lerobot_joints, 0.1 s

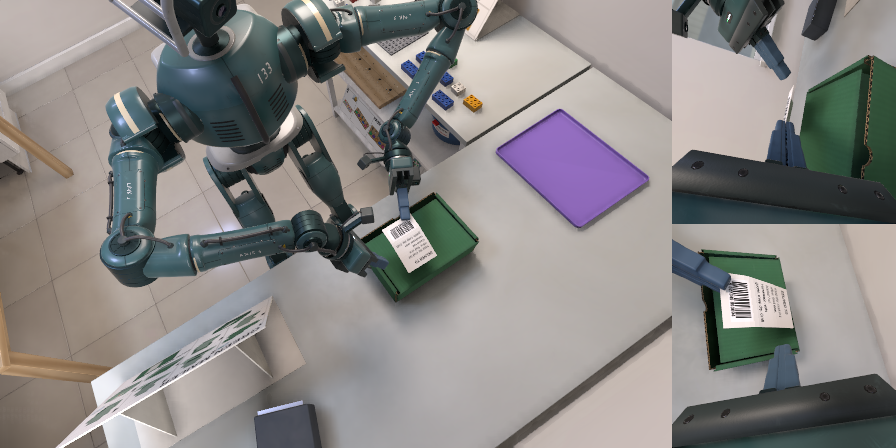R joints 98 19 -105 94 82 -43 -15, 518 66 964, 33 49 -80, 92 1 39, 0. L joints 84 71 -124 132 -48 -43 34, 454 175 958, 87 -48 -15, -16 1 -99, 0. Torso joints 381. Base. Camera 777 -71 1765, -44 12 -89, 52 84 -14
{"right_j1.pos": 98.2, "right_j2.pos": 19.1, "right_j3.pos": -104.8, "right_j4.pos": 94.5, "right_j5.pos": 81.6, "right_j6.pos": -43.2, "right_j7.pos": -15.0, "right_grip.pos": 0, "left_j1.pos": 83.7, "left_j2.pos": 70.6, "left_j3.pos": -123.8, "left_j4.pos": 132.3, "left_j5.pos": -48.1, "left_j6.pos": -42.8, "left_j7.pos": 34.4, "left_grip.pos": 0, "t1.pos": 381.0, "forward.pos": 0.0, "left.pos": 0.0, "turn_left.pos": 0.0}

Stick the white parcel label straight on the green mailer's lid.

{"right_j1.pos": 96.6, "right_j2.pos": 14.6, "right_j3.pos": -104.5, "right_j4.pos": 88.9, "right_j5.pos": 79.1, "right_j6.pos": -41.6, "right_j7.pos": -14.8, "right_grip.pos": 0, "left_j1.pos": 81.4, "left_j2.pos": 75.2, "left_j3.pos": -123.8, "left_j4.pos": 130.6, "left_j5.pos": -56.2, "left_j6.pos": -39.2, "left_j7.pos": 40.1, "left_grip.pos": 1, "t1.pos": 381.3, "forward.pos": 0.0, "left.pos": 0.0, "turn_left.pos": 0.0}
